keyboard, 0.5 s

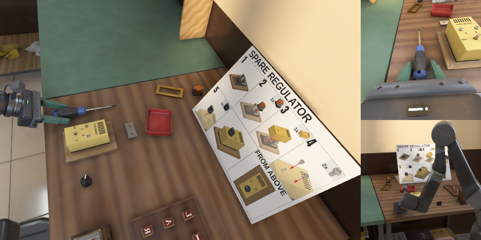R -314 606 426, 75 59 30, 36 0 -93, 50. Camera 1363, 10 81 58, 99 -12 0

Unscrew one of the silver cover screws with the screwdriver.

> d1 s1
